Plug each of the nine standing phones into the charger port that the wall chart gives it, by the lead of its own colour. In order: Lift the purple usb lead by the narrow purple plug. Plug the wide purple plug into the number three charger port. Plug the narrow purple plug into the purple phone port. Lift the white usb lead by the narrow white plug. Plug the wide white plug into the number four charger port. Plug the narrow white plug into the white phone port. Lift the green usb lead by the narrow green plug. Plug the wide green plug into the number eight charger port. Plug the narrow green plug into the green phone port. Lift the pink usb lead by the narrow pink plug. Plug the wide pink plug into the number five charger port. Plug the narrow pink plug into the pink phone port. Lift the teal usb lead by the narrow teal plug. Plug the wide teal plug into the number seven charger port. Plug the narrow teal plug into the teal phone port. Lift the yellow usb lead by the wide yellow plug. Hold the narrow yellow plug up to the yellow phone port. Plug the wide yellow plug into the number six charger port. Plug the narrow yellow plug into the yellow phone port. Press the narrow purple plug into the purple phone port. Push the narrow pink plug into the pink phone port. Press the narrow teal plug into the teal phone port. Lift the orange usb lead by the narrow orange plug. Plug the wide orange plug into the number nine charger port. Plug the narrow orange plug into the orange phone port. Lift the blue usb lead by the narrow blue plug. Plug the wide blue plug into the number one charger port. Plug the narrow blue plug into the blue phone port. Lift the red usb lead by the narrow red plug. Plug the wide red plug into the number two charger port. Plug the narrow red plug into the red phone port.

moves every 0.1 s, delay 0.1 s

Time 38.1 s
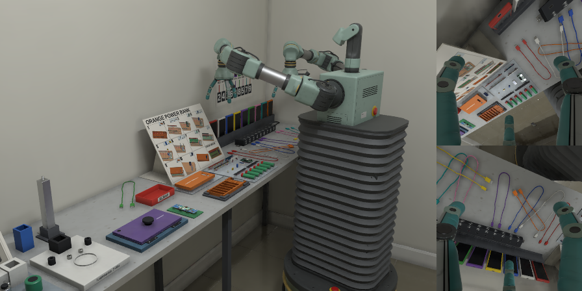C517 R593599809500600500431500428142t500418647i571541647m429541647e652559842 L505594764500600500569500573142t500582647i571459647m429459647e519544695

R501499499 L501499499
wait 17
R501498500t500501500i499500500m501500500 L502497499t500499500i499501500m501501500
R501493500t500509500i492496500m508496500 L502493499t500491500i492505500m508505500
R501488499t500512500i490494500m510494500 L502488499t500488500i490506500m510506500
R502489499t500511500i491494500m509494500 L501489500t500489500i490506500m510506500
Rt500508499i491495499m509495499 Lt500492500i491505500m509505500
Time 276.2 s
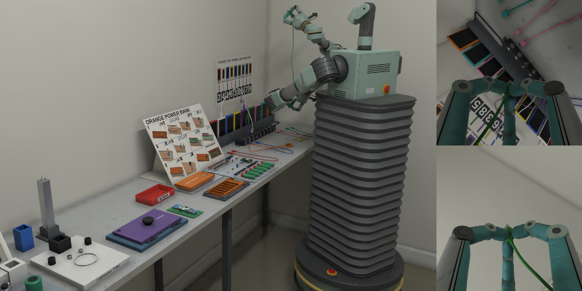C517 R597494858456458579479591537010t500490631i513505632m487505632e667552853 L602622851454567558542574448007t500508631i512494633m489494633e571603784

R513508514492495506500
R521519523483490511500 L500497498
R527532528474486516500 L498495497500499500500
R526543527467485519500 L490489492499497499500i473510473e488489500
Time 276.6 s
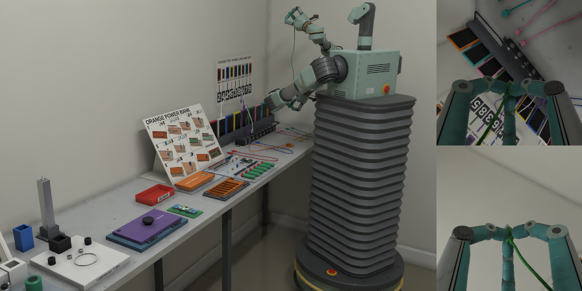C517 R601499863453464581469592524010t500490631i513505632m487505632e672560855 L602622850454567558542574448007t500508631i512494633m489494633e571603784

R522551523464486520500 L480482486498495497500e474469502
R516555517463488520500 L468475480497492496500e458442503
R511557512462490520500 L460470475496490496500e451424499
R508559508461493520500 L455468473495488495500e454420492
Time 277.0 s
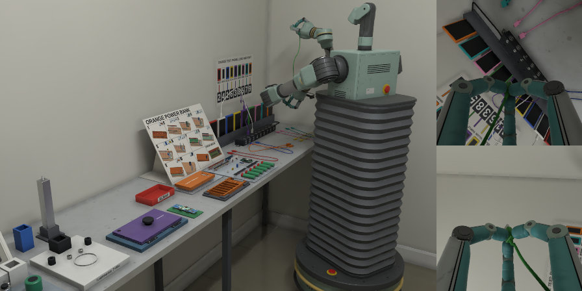C517 R608518872445487583447582478010t500490631i513505632m487505632e672581852 L594617846452570554548572449007t500508631i512494633m489494633e559586785

R506560505460496520500 L453467473494488495500e458423483
R505562503460499519500 L454468476494488494500t500493497e463433476
R504563502460501518500 L455470480495489494500e470443473
R503550501468502514500 L466477485496492495500e478461477
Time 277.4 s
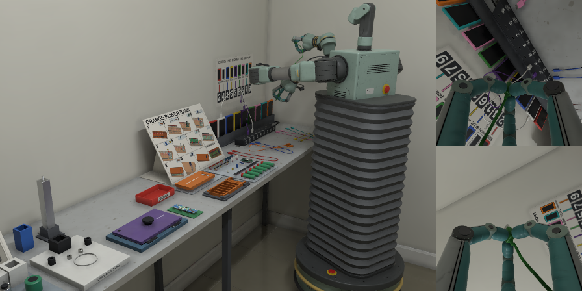C517 R610540874441513580433547443010t500490631i513505632m487505632e664600838 L578606837450575542559566453007t500509631i512494633m489494633e545560778

R502528500481502508500 L481486492
R502509500
hold
Rm525488478
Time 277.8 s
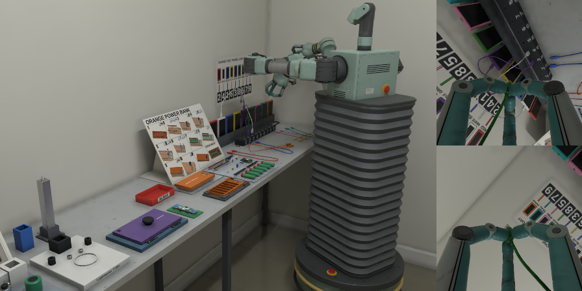C517 R610551874440524576428526435010t500490631i513505632m487505632e661604832 L570602834450578537563562454007t500509631i512494633m489494633e542555774

hold
hold
hold
R501497499
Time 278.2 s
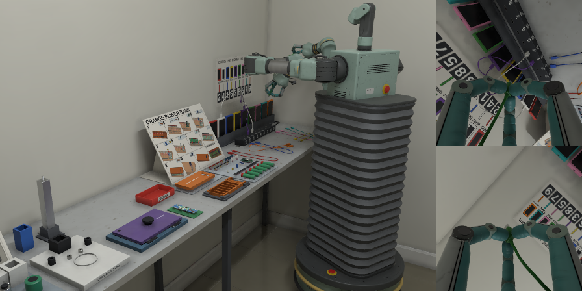C517 R610551874440524576428526436010t500490632i513505632m487505632e661604832 L571602835450578537563562454007t500509631i512494633m489494633e542555774

hold
hold
hold
Re505499505
Re515496515 Lt500494498i472510472m527510471
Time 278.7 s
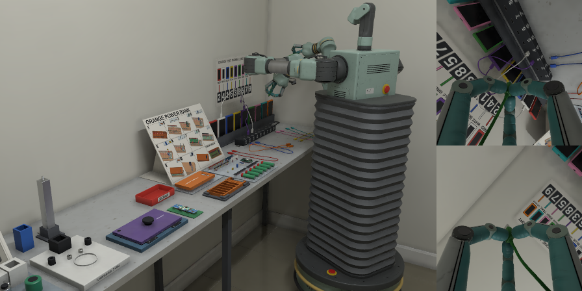C517 R610551874440524576428526436010t500490632i513505632m487505632e661604833 L571602835450578537563562454007t500509631i512494633m489494633e542555774

Re525491525
Re532487531
Re534484532
Re535480532
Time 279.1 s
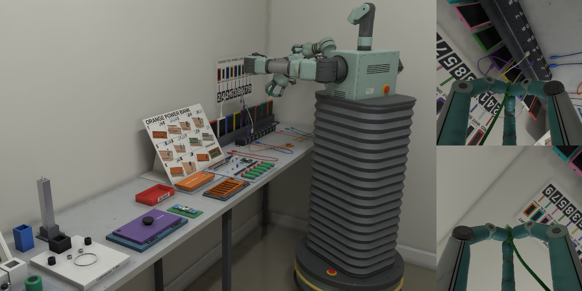C517 R610551874441524577428526436010t500490632i513505632m487505632e670600841 L571602835450578537563562454007t500508632i512494633m489494633e542555774

Re529481526
hold
hold
hold
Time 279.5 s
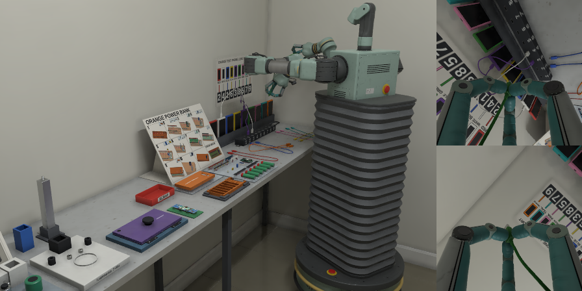C517 R610551875441524577428526436010t500490632i513505632m487505632e676596848 L571602835450578537563562454007t500508632i512494633m489494633e542555774

hold
hold
R502521499486502505500 L489493497499497499500
R502543500472505511500 L478488496497495497500
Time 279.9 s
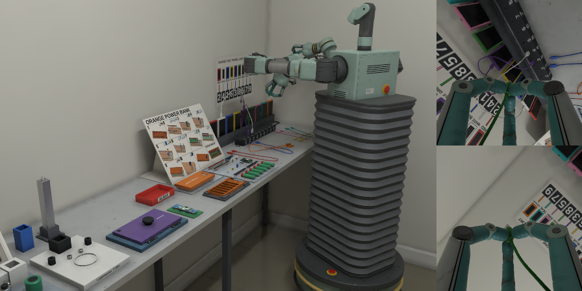C517 R610552875440526576427523435010t500490632i513505632m487505632e676597847 L570602834450579537564562454007t500508632i512494633m489494633e542555774

R500560499462509514500 L472487498497495496500
R497562498460512514500 L475490502497497495500
R493563495460515513500 L481495505498499496500
R490560494463516511500 L486497506498499497500t500495499i472509472
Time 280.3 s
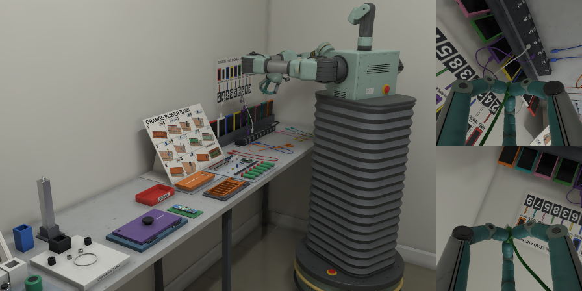C517 R609575874443549565419480444010t500490632i513505632m487505632e669610833 L561599835453582531569557455007t500508632i512494633m489494633e538554768

R492541495474512507500 L492498504
R497520497 L497498502
R501504499496502501500
hold
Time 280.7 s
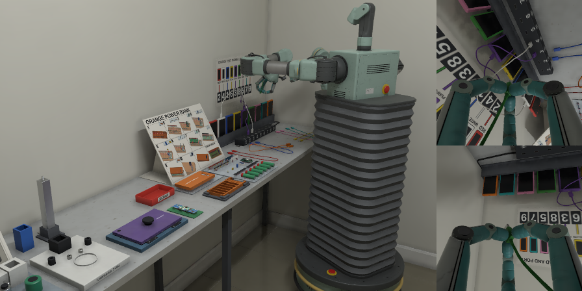C517 R607586873446560559416464460010t500490632i513505632m487505632e664614825 L558599836454583530570555455007t500508632i512494633m489494633e538555768

R502498499
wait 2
L502499500
hold
L503498500
